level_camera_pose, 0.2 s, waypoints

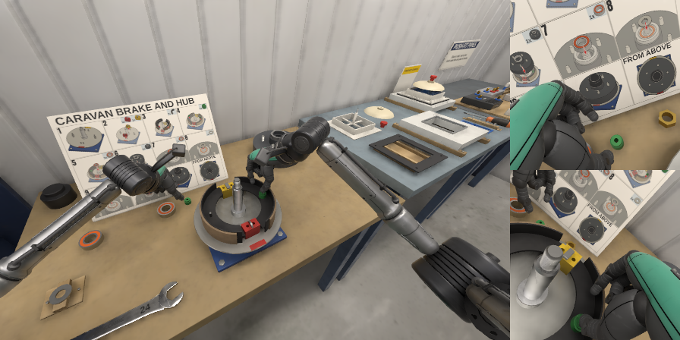R 15 374 392, -8 100 -4, -63 -2 78, 16, tips 15 25 124, 15 69 125, 6 43 73, -10 40 65, -22 39 59. L -223 426 414, 29 94 20, 54 1 -84, 26, tips 15 -18 124, 16 -75 125, 6 -44 74, -10 -40 66, -21 -39 60. Base. Head -8 32. Camera 492, 1 64 77, 100 -2 0
R504594348492600496437498578016t500500500i500500500m500500500r500500500l500500500 L444606354529594520554501416026t500500500i500500500m500500500r500500500l500500500 B500500500 E500500

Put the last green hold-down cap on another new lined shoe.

R504598348491600495437498578016i500499500r500501500 L445608354530594519553500415027r499500500l500500499 B500500499
